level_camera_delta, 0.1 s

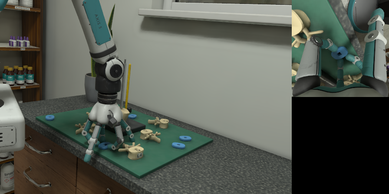R -94 376 802, 1 100 1, -81 0 59, 31, tips 0 -25 132, 102 -33 139, 13 18 133, -14 19 133, -100 -33 138. Base. Camera 391, 3 24 97, 99 -10 0

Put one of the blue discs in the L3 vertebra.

R503490502500500501485t500504498i500500500m498497498r501497498l504501503 B500500500
